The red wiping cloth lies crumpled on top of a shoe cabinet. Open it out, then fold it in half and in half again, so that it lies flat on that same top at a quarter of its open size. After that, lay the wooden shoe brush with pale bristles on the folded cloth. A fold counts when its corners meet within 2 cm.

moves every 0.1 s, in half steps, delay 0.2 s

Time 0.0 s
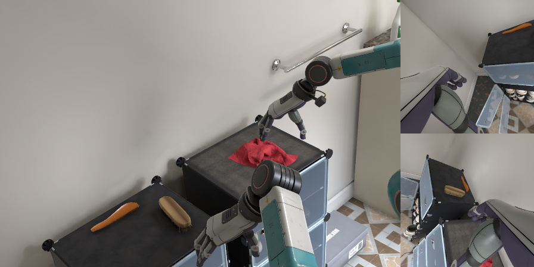C533 R534709564500600500400500506093t515490622i521603619m504605623r487605619l472601598e633643538 L490702448500600500600500494093t515510622i521397619m504395623r487394619l472398598e525672366

hold
R500498500
R494498501500498504500
R483494502501498511500
R473490505500496518500e502512512
R463484506501494524500e502518517 L502498499
R455480510501496531500e503526523
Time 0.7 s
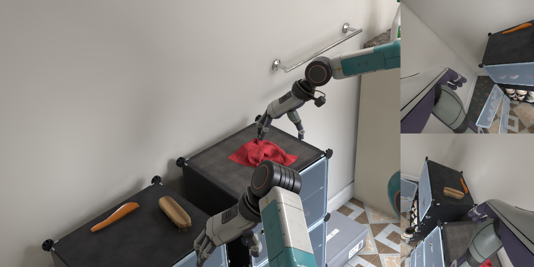C533 R530708565492600500400492504093t515490622i521603619m504605623r487605619l472601598e633645540 L490702448500600500600500494093t515510622i521397619m504395623r487394619l472398598e525672366

R447474514502496538500e501532529
R441466522504498543500e501538533
R440460527506502546500e499544537
R439454534507508548500e497550538
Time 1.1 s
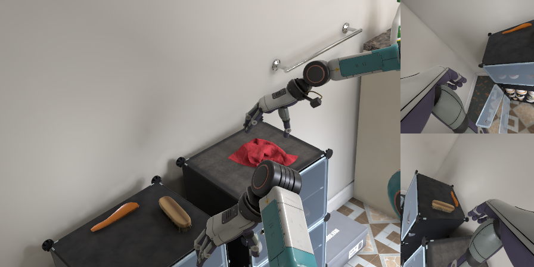C533 R519703568470595501405470501093t515490622i521603619m504605623r487605619l472602598e633652546 L490702448500600500600500494093t515510622i521397619m504395623r487394619l472398598e525672366

R442450544506514551500e494556539
R447448555506520551500
R456450566507528548500
R464456573508534545500e482570539
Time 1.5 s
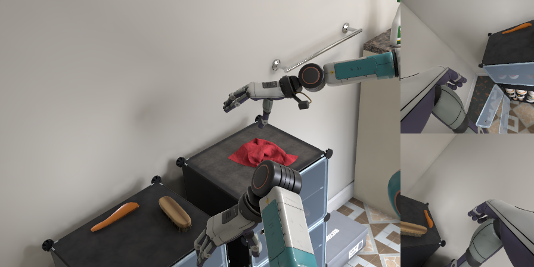C533 R505692577438578509422437505093t515490622i521603619m504605623r487605619l472602598e631663554 L490702448500600500600500494093t515510622i521397619m504395623r487394619l472398598e525672366

R475464581505542540500e477574537
R488474590499550532500e472572533
R500484590495554525500e469566527
R513496590493556517500e466560522
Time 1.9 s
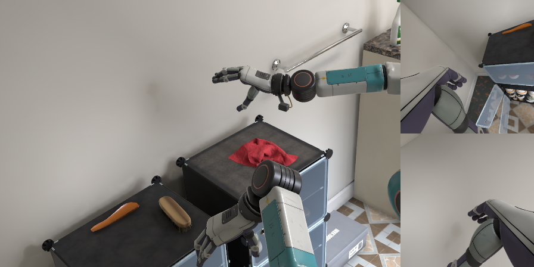C533 R497682595423554533450416520093t515490622i521603619m504605623r487605619l472602598e626678562 L490702448500600500600500494093t515510622i521397619m504395623r487394619l472398598e525672366

R525506586489558510500e466556518
R538514582486560503500e464548514
R548524574482560496500e465546511
R557532565481558490500e466542509
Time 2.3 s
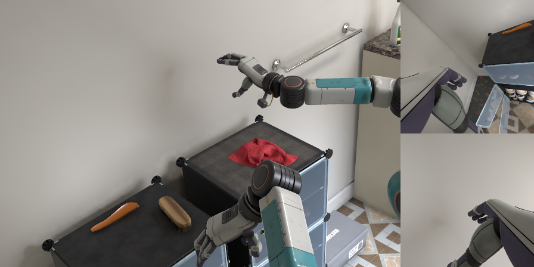C533 R501682615437550560473414543093t515490622i521603619m504605623r487605619l472602598e619690566 L490702448500600500600500494093t515510622i521397619m504395623r487394619l472398598e525672366

R563542555477556483500
R564550541470552477500
R562558524466546473500
R556564507460540471500
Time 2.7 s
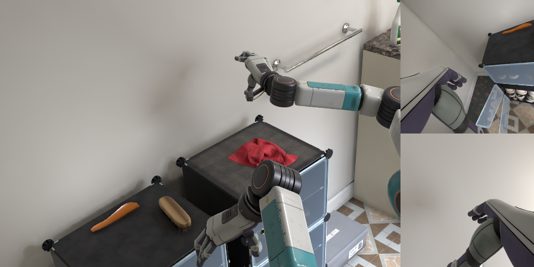C533 R515692629471566570488425565093t515490622i521603619m504605623r487605619l472602598e612698567 L490702448500600500600500494093t515510622i521397619m504395623r487394619l472398598e525672366

R544568493457532473500
R526570477452524478500
R508570464448518487500
R488566456451512496500e441546490
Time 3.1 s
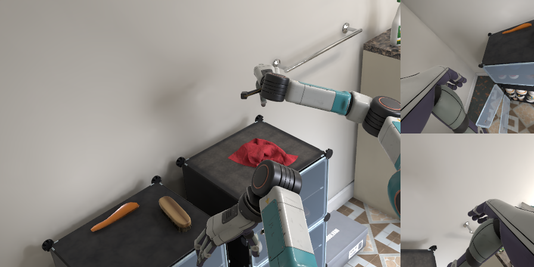C533 R527707629503587549496452587093t515490622i521603619m504605623r487605619l472602598e602705567 L490702448500600500600500494093t515510622i521397619m504395623r487394619l472398598e525672366

R477556460459508503500e446546488
R473548466466506509500e460538487
R476536472474504511500e468530490
R480528479481504510500e475524491
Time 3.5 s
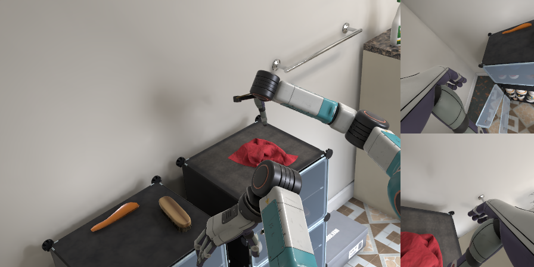C533 R524722619507599515503485599093t515490622i521603619m504605623r487605619l472602598e591714565 L490702448500600500600500494093t515510622i521397619m504395623r487394619l472398598e525672366

R483520484486502507500e482520491
R490512489491502505500
R497506495
hold
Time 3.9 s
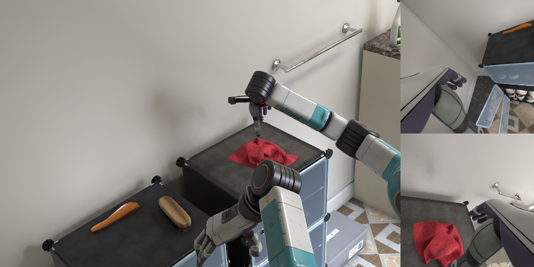C533 R519728614500600501505499600093t515490622i521603619m504605623r487605619l472602598e587719563 L490702448500600500600500494093t515510622i521397619m504395623r487394619l472398598e525672366

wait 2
R500500500
R501504502t500503500i500497501m500497500r500497500l500498501
R498512505500502500500t500506500i500494502m500493500r500493500l500496502
R497518508500504500500t500509500i500492503m500490500r500491500l500493503
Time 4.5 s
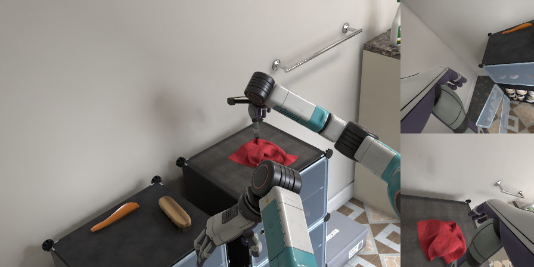C533 R519729614500600500506500600093t515490622i521603619m504605623r487605619l472601598e587719563 L490702448500600500600500494093t515510622i521397619m504395623r487394619l472398598e525672366

R497522508500506500500t500510500i500490502m500489500r500490500l500494503
R497522508500506500500t500511500i500490502m500489500r500490500
R497522508500506500500t500511500i500490501m500489500r500489500l500497502
R497522508t500510500i500491501m500489500r500489500l501495502
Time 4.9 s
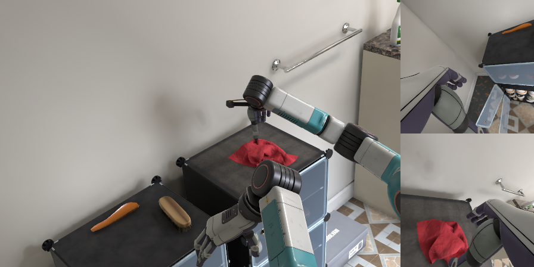C533 R518733615500600500510500600077t515501622i521593622m504593623r488594620l472594602e586721563 L490702448500600500600500494093t515510622i521397619m504395623r487394619l472398598e525672366

R498522510500504500500t500508500i500490500m500489500r500489500l501493503
R498520510500506500500t500506500i500490500m500489500r500489500l501492503
R497520508500506500500t500505500i500489500m500489500r500489500l500491503
R497522508501506502500t500505500i500495500m500495500r500495500l500490502
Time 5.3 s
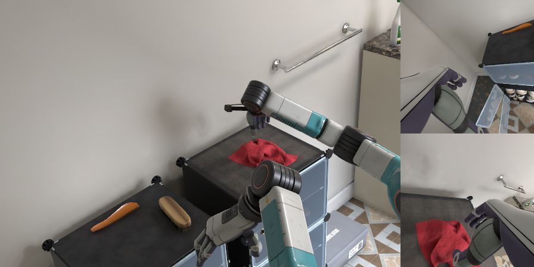C533 R518739618500600500514500599049t515513622i521579623m504578623r488578620l472587605e585722562 L490702448500600500600500494093t515510622i521397619m504395623r487394619l472398598e525672366

R497522508t500506500i500496500m500495500r500495500l500490502
R497522508500504500500t500507500i500496500l500491501
R497520508500506500500t500508500
R497516506t500507498i500494499m500496499
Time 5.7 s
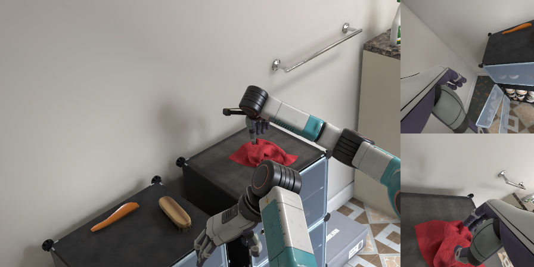C533 R517743619500600500517500599037t515519622i521573623m504571623r488571620l472576607e584724561 L490702448500600500600500494093t515510622i521397619m504395623r487394619l472398598e525672366

R499508503500502500500t500501500i500499500m500499500
Rt500501500i500501500
Rt501511497i500496499m500498499
Rt500501500i500501500m500501500
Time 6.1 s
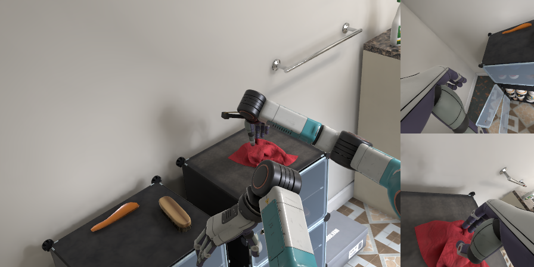C533 R517746620500600500520500598027t515525622i521568623m504568623r488570620l472572608e582725561 L490702448500600500600500494093t515510622i521397619m504395623r487394619l472398598e525672366

hold
Ri500503501
R503496501
hold
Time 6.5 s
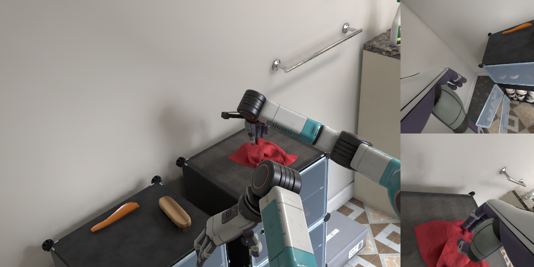C533 R517746620500600500520500598026t515528622i521569623m504568623r488570620l472572608e582725561 L490702448500600500600500494093t515510622i521397619m504395623r487394619l472398598e525672366

hold
hold
R500514500
R500528500
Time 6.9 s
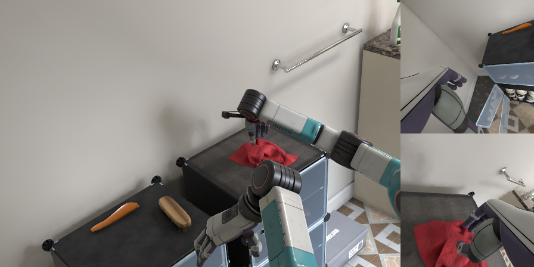C533 R517746621500600500520500598027t515526622i521569623m504569623r488570620l472572608e583724561 L490702448500600500600500494093t515510622i521397619m504395623r487394619l472398598e525672366

R502534499
R502534499
R502534499
R500530500
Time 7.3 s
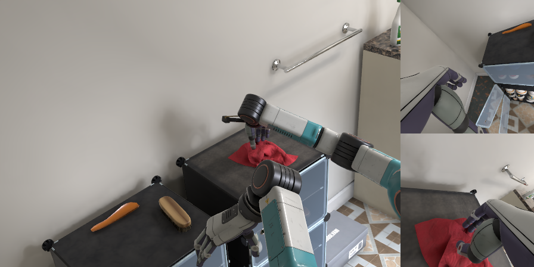C533 R517752621500600500520500598027t515526622i521569623m504569623r488570620l472572608e584727561 L490702448500600500600500494093t515510622i521397619m504395623r487394619l472398598e525672366

R500518500
hold
hold
hold
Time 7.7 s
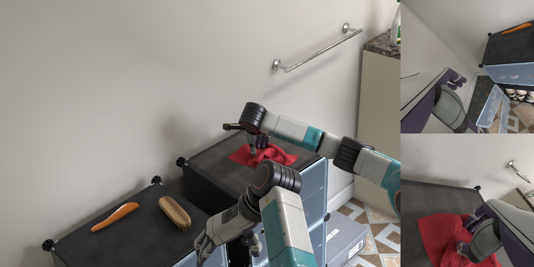C533 R517757621500600500520500598027t515526622i521569623m504569623r488570620l472572608e585729560 L490702448500600500600500494093t515510622i521397619m504395623r487394619l472398598e525672366

Rt500502500i500497500m500499500r500497500l500497500
Rt500505500i500494500m500495500r500494500l500493500
Ri500494499r500494500
Rt500504500i500493499m500495500r500494500l500494500
Rt500504500m500495500r500494500l500495500
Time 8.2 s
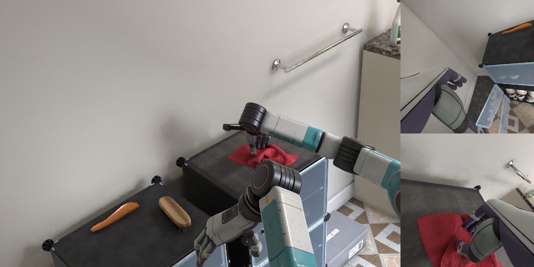C533 R517757621500600500520500598019t515530622i521564623m504565623r488565620l472566608e585729560 L490702448500600500600500494093t515510622i521397619m504395623r487394619l472398598e525672366

Rt500504500m500495500r500494500
Rt500504500m500495500r500494500l500496500
Rt500504500i500499500m500495500r500494500l500496500
Rt500504500i500499500m500495500r500494500l500496500
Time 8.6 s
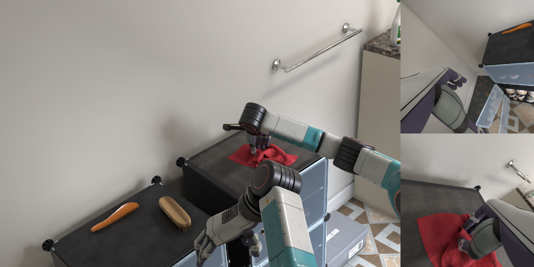C533 R517757621500600500520500598010t515534622i521560622m504559623r488558620l472561608e585729560 L490702448500600500600500494093t515510622i521397619m504395623r487394619l472398598e525672366

Rt500504500m500495500r500494500l501495499
Rt500505500i500496499m500495500r500494499l501495499
Rt500505500i500495499m500495500l500495499
Rt500505500m500494500l500499500
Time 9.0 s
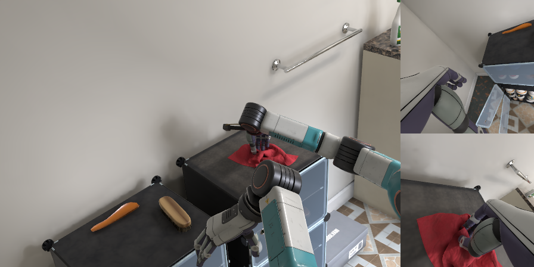C533 R517757621500600500520500598003t515538622i521559622m504554623r488551620l472555607e585729560 L490702448500600500600500494093t515510622i521397619m504395623r487394619l472398598e525672366

Rt499506499i500497499r500499500l500499500
Rt499507499i500496499l500497499
hold
Rt499502499i500497499
